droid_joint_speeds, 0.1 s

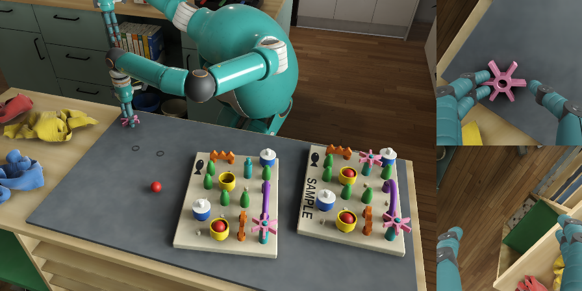R joints 141 111 -81 117 119 -111 -30, 364 -377 1057, 0 1 -100, 32 95 1, 126, tips 0 -75 146, 12 74 147, -12 74 147. L joints 119 32 -72 80 93 -94 -36, 523 -35 885, 0 0 -100, 34 94 0, 52, tips 0 35 145, 12 -34 147, -12 -34 146. Torso joints 370. Base. Camera 983 977 1661, -50 -57 -65, -75 67 -2

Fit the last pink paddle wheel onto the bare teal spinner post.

[0.00, 0.00, 0.00, 0.00, 0.00, 0.00, 0.00, 0.00, 0.000, 0.000, 0.000, 0.000, 0.000, 0.000, 0.000, 0.000, 0.000, -0.02, -0.01, -0.01, 0.00, -0.01, 0.01, 0.00, 0.65, 0.000, -0.022, 0.000, 0.000, 0.020, 0.000, 0.000, 0.018, 0.000, 0.000, 0.000, 0.000, 0.00]
